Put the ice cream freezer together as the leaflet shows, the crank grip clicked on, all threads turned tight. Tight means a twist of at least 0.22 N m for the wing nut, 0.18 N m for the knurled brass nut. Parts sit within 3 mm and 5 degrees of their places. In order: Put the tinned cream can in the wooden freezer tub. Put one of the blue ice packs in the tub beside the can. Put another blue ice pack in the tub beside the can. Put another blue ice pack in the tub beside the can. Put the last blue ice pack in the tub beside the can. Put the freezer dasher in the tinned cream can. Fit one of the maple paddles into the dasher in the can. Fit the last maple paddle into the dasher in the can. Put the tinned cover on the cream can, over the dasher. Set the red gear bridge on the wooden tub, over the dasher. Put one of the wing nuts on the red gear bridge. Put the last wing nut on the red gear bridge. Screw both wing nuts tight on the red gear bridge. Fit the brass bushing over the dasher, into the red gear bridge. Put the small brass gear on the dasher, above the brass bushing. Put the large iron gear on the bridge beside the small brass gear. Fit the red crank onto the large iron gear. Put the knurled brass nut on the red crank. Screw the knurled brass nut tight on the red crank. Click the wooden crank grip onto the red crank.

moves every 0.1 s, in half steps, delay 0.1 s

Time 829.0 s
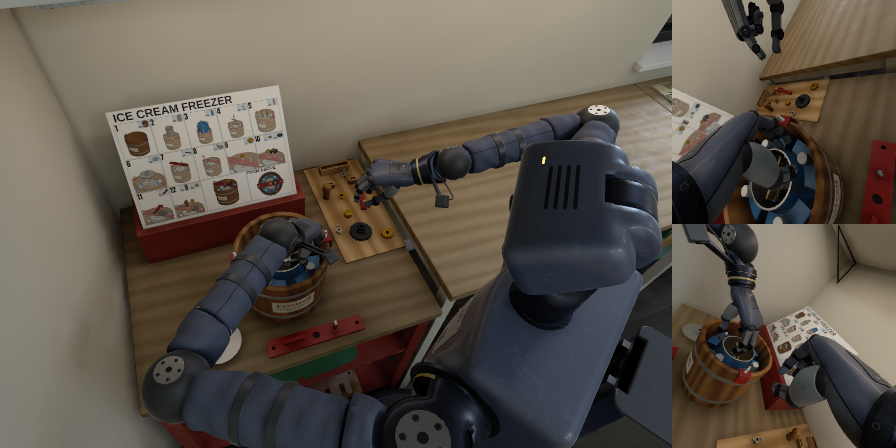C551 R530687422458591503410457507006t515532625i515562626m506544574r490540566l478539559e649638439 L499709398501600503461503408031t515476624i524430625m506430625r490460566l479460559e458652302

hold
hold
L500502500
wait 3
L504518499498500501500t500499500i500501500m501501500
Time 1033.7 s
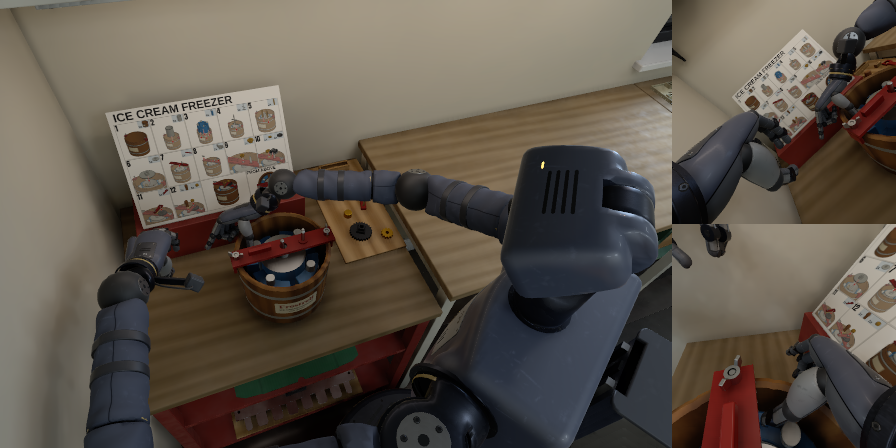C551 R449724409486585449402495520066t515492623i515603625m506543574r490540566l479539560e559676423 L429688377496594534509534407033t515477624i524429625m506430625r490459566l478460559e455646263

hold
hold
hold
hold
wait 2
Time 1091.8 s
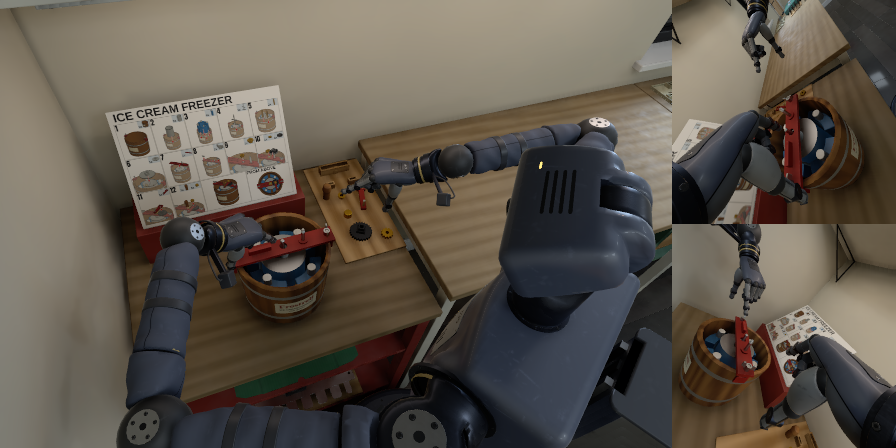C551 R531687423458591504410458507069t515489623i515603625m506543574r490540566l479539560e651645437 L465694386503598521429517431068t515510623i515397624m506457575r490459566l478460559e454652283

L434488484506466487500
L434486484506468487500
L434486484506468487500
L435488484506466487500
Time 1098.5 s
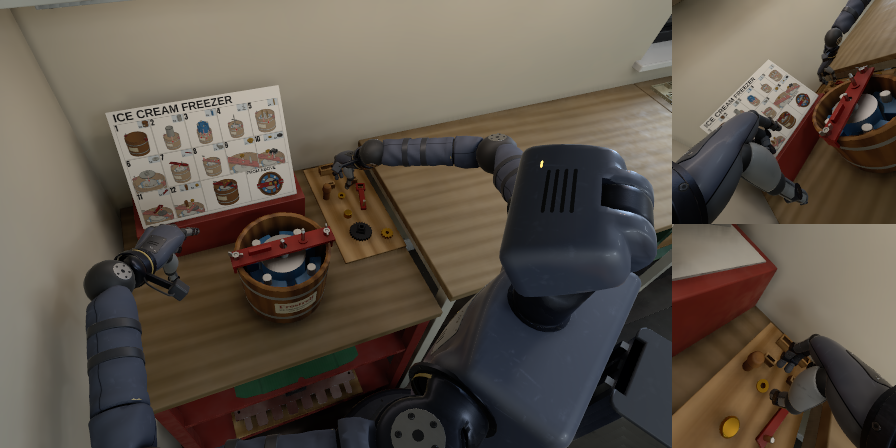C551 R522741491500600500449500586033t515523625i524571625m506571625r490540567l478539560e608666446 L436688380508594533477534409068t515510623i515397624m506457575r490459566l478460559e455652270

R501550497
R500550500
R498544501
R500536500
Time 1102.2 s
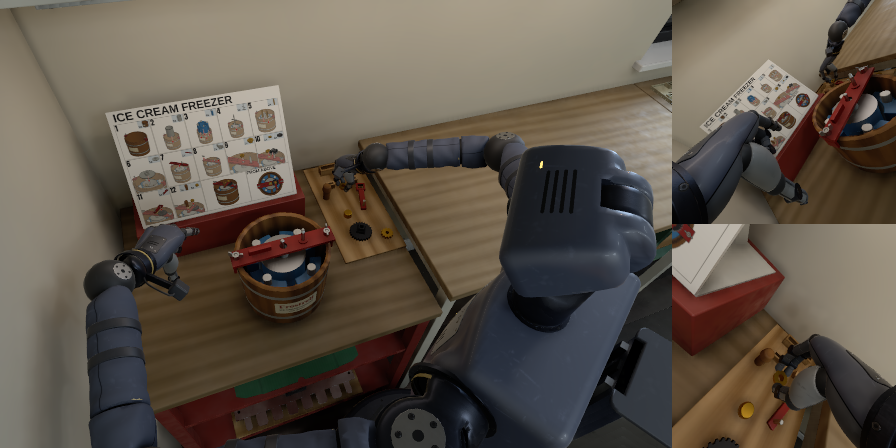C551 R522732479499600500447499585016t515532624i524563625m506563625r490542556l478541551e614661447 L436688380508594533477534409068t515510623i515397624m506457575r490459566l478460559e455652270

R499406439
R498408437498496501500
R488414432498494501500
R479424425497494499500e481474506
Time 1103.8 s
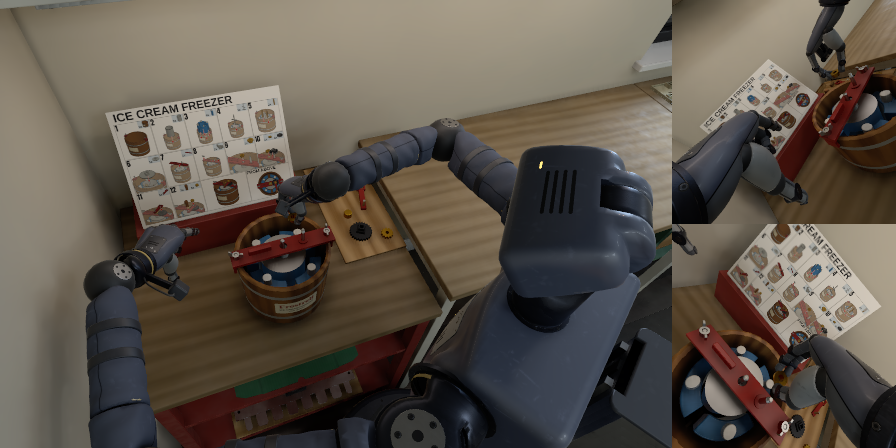C551 R488694412500600500435500576017t514532624i524563625m506563625r490543556l478541551e570653439 L436688380508594533477534409068t515510623i515397624m506457575r490459566l478460559e455652270

R487508481
R497504497499500503500
hold
R502500499
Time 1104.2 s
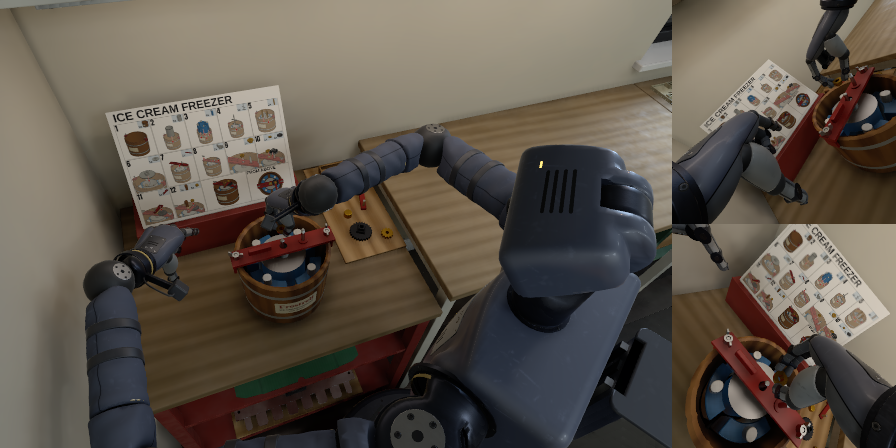C551 R483695406500600500435500576017t514532624i524563625m506563625r490543556l478541551e565654436 L436688380508594533477534409068t515510623i515397624m506457575r490459566l478460559e455652270

hold
hold
hold
hold
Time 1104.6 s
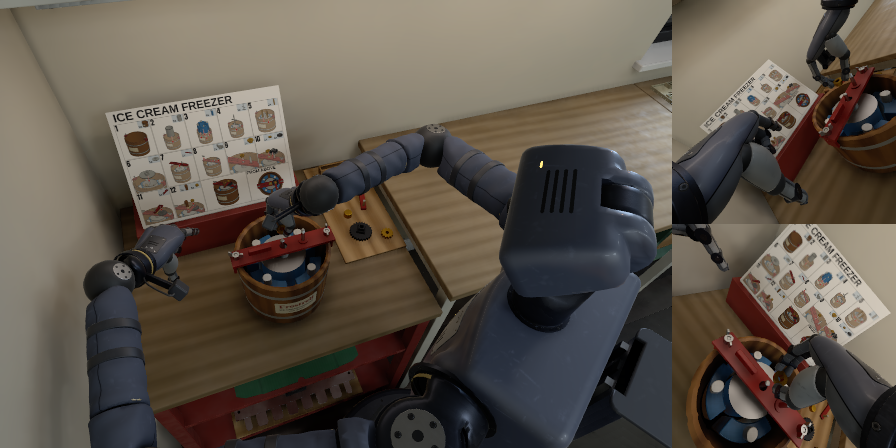C551 R483695406499600500434500576017t514532624i524563625m506563625r490543556l478541551e565654436 L436688380508594533477534409068t515510623i515397624m506457575r490459566l478460559e455652270

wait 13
R500502500
R500514500
R499526498
R499530498
R499528498
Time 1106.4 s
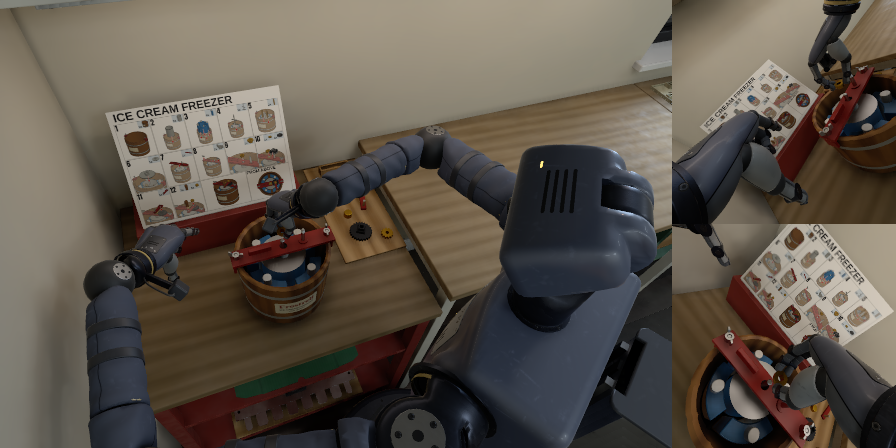C551 R483698406500600500435500576017t514532624i524563625m506563625r490543556l478541551e565656436 L436688380508594533477534409068t515510623i515397624m506457575r490459566l478460559e455652270

R502522499
R502518499
R500514500
R500512500
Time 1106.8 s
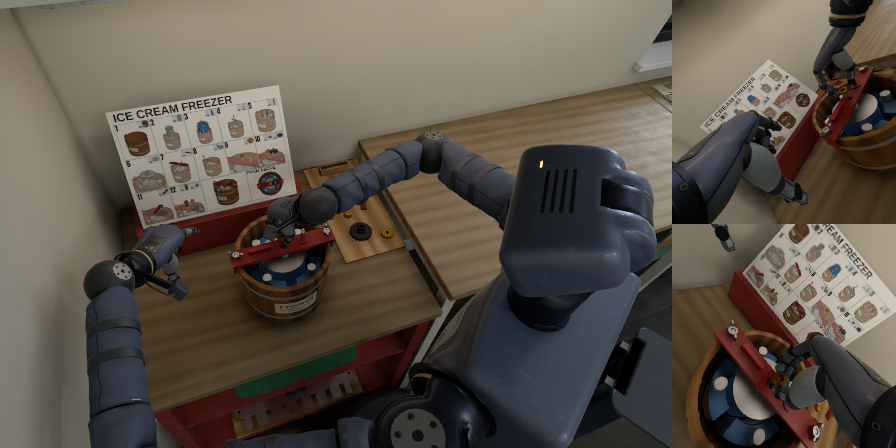C551 R483704406500600500434500576017t514532624i524563625m506563625r490543556l478541551e565659435 L436688380508594533477534409068t515510623i515397624m506457575r490459566l478460559e455652270

R500508500
hold
hold
hold
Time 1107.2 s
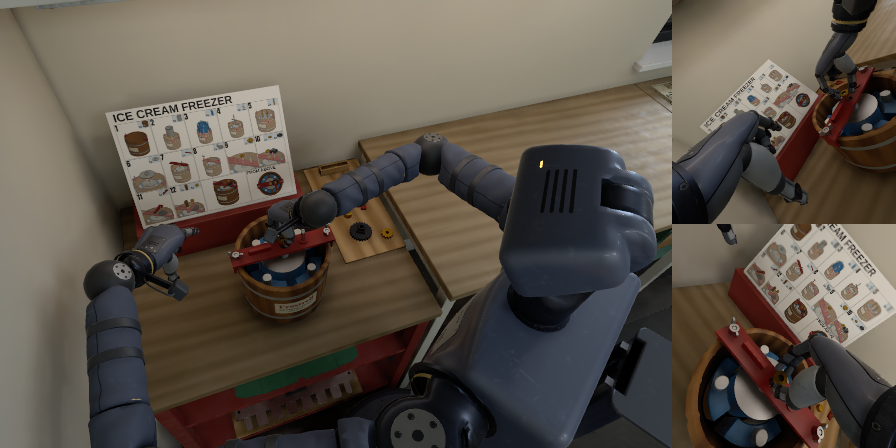C551 R483705406500600500434500576017t514532624i524563625m506563625r490543556l478541551e565660435 L436688380508594533477534409068t515510623i515397624m506457575r490459566l478460559e455652270

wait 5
Rt502512496i499492497
R500502500
R502508499t502511497i499494498
R502514499
R502518499t501510497
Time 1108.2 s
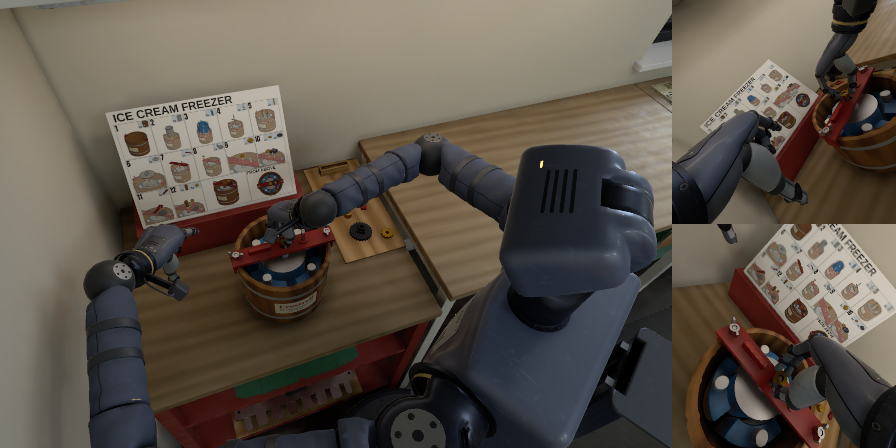C551 R483706406499600500434500576016t515531624i524562625m506563625r490543556l478541551e565660435 L436688380508594533477534409068t515510623i515397624m506457575r490459566l478460559e455652270

R502514499t500506499i499497499m500497499
Rt500501500i500499500m500499500
Rt500499500i500501500m500502500
Rt500498500i500503500m500503500
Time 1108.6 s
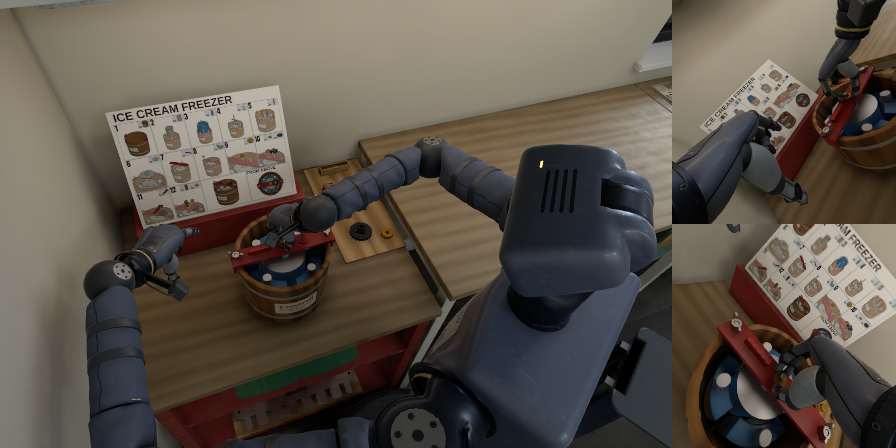C551 R483708405499600499434500576018t515530625i524563625m506563625r490543556l478541551e566662435 L436688380508594533477534409068t515510623i515397624m506457575r490459566l478460559e455652270

Rt500497500i500504500m500504500
Rt500495500i500505500m500505500r500499502l500500501
Rr500497503
Rr500497504l501498505
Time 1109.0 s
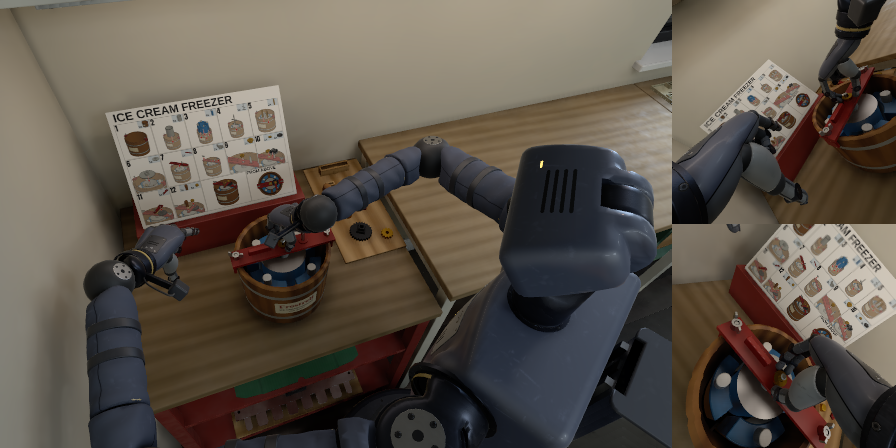C551 R483708405499600500434500576027t515526625i524568625m506568625r490542557l478541552e566662435 L436688380508594533477534409068t515510623i515397624m506457575r490459566l478460559e455652270

Rr500499506l500499503
Rr500500505l501498505
Rr500499503l501499504
Rr500500502
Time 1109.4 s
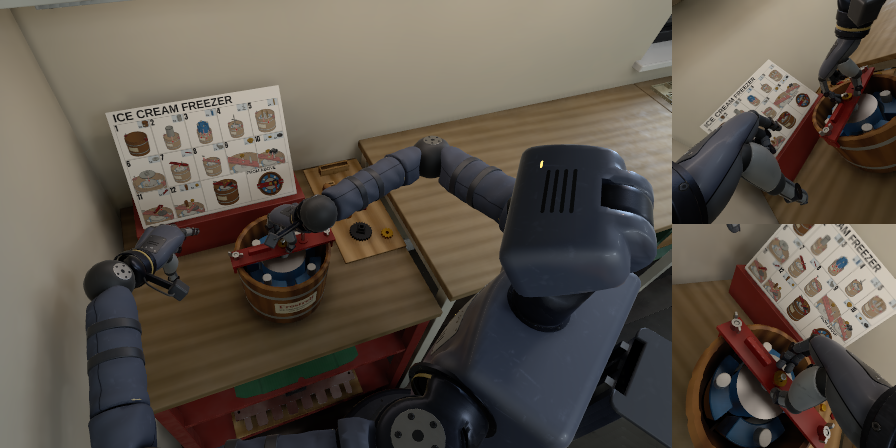C551 R483708405499600500434500576030t515524624i524569625m506570625r490540563l478540556e566662435 L436688380508594533477534409068t515510623i515397624m506457575r490459566l478460559e455652270

R501496502r500500502
R499486504l500500501e496486501
R499482504t500505500i499496500m500495500
hold
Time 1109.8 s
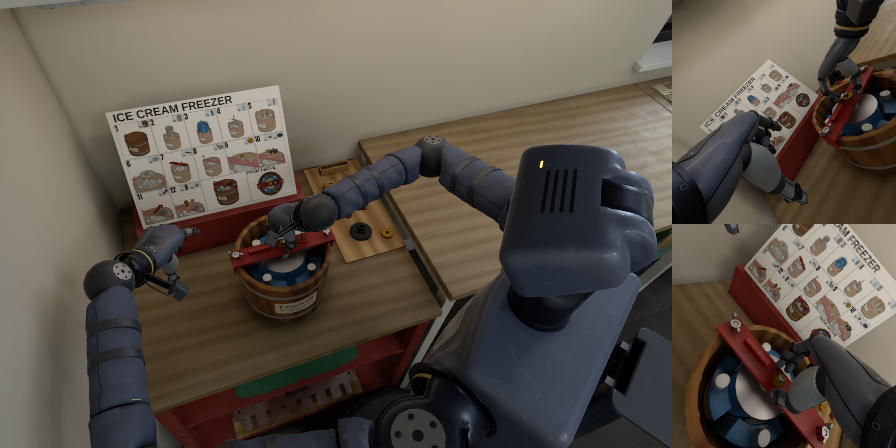C551 R483706406499600500435500576030t515524624i524569625m506570625r490540565l479539559e566660435 L436688380508594533477534409068t515510623i515397624m506457575r490459566l478460559e455652270

Rt500505500i500496500m500495500
Rt500505500i500496500m500495500
Rt500504500i500496500m500495500
Rt500504500i500496500m500495500
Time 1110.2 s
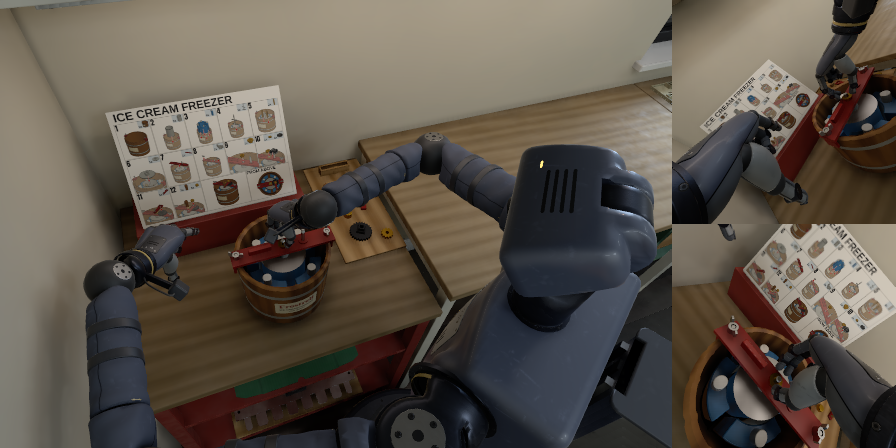C551 R483706406499600500434500576018t515531624i524564625m506563625r490540566l479539559e566660435 L436688380508594533477534409068t515510623i515397624m506457575r490459566l478460559e455652270

Rt500505500i500495500m500495500
Ri500495500m500495500
Rt500505500i500495500m500495500
Rt500499500i500495500m500495500
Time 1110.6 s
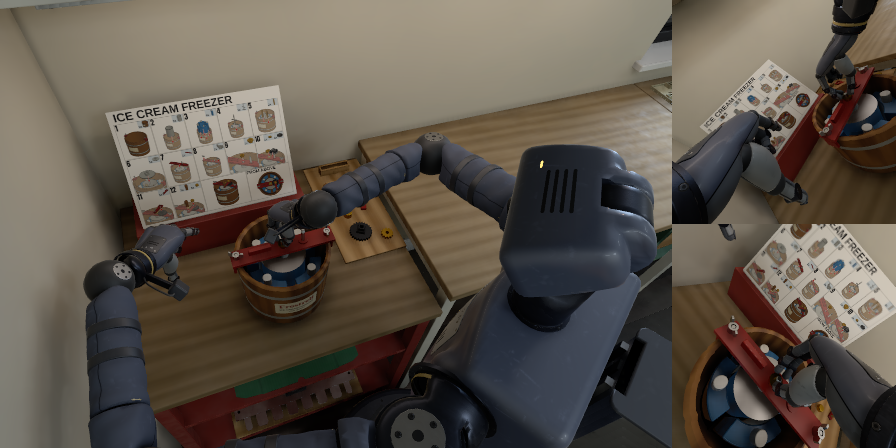C551 R483706406499600500434500576009t515535625i524559625m506557625r490540566l479539559e566660435 L436688380508594533477534409068t515510623i515397624m506457575r490459566l478460559e455652270

Ri500495500m500495500
Rt500499499i500495500m500496500
Rt500506499i499499499m500499499
Rt501511497i499498498m500499498r500501499l500500499
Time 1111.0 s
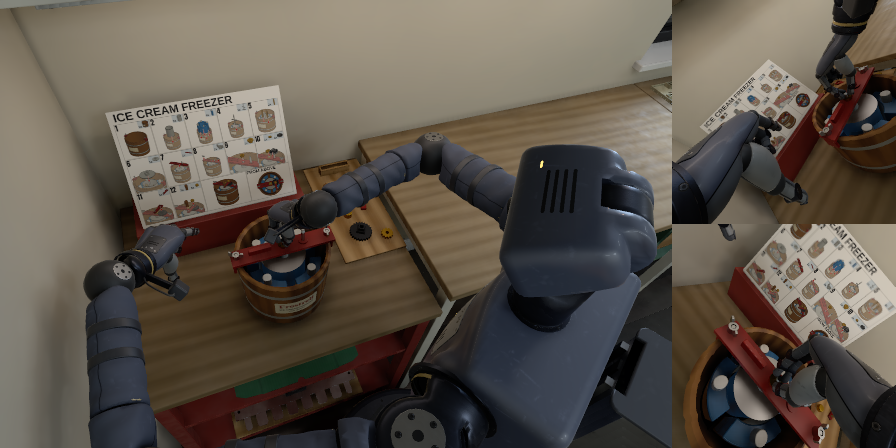C551 R483706406499600500434500576004t515534625i524554626m506552626r490540566l479539559e566660435 L436688380508594533477534409068t515510623i515397624m506457575r490459566l478460559e455652270

Rt501515496i499497498m500497497r500500497l501500497
Ri499495498
Rt501511497r500500497l501501497
Ri498494498r500500497l501501497
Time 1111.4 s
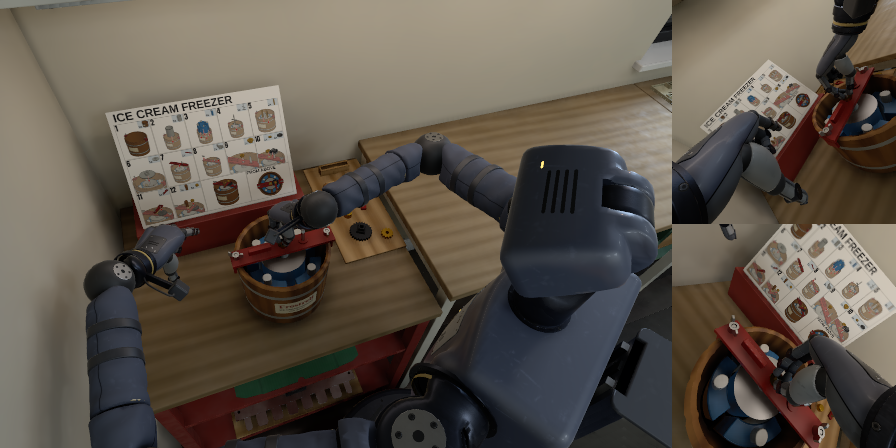C551 R484706406500600500434500575000t515537624i524554625m506550623r490540563l479539557e566660435 L436688380508594533477534409068t515510623i515397624m506457575r490459566l478460559e455652270

Rm500499500
R498504501r500500497l500500498
hold
Rt502512496r500501497l500500498
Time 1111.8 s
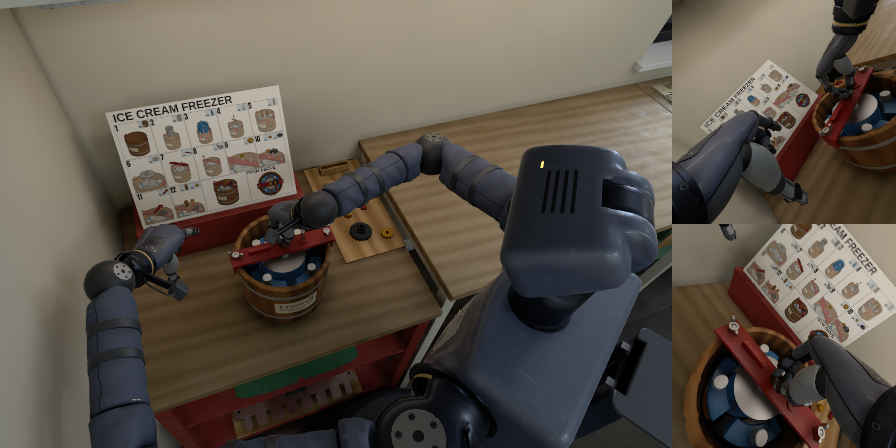C551 R483706406499600500434500576000t515537625i523554625m506550623r490540559l479540553e566660435 L436688380508594533477534409068t515510623i515397624m506457575r490459566l478460559e455652270

hold
hold
Rr500501499l500501499
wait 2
Rm500501501r499501499l500501499
hold
R499510503
R499518503
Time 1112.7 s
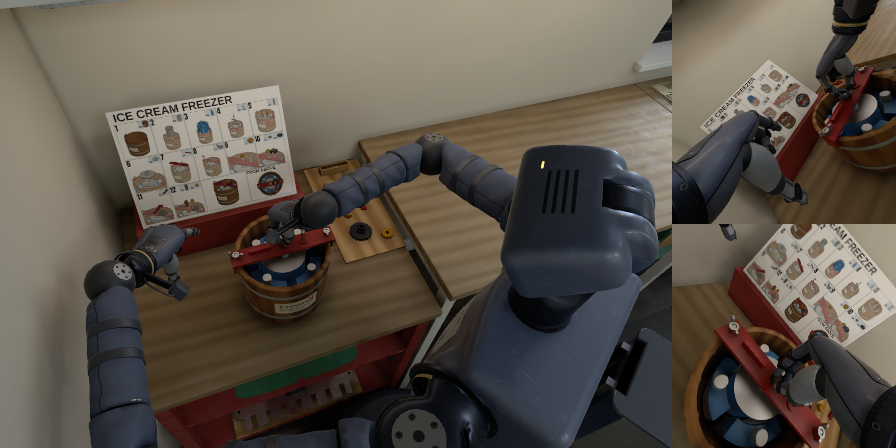C551 R483706406499600500434500575000t515537624i523554625m506550624r490542556l478542551e566660435 L436688380508594533477534409068t515510623i515397624m506457575r490459566l478460559e455652270

R501526502
R501534502
R501540502i499496498m500498499r500501500
R501548502
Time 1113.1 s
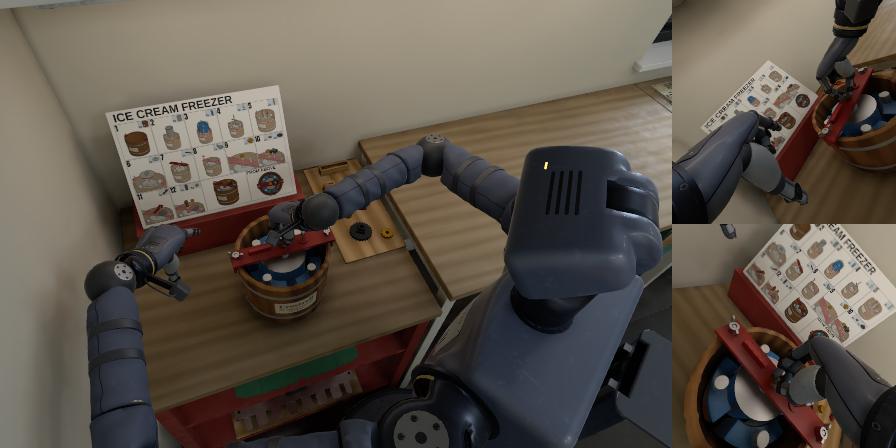C551 R483707406497600500435498576000t514537624i523554625m506550624r490542556l478542551e566661435 L436688379508594533477534409068t515510623i515397624m506457575r490459566l478460559e455652270

R501554502
R501562502
R501562502
hold
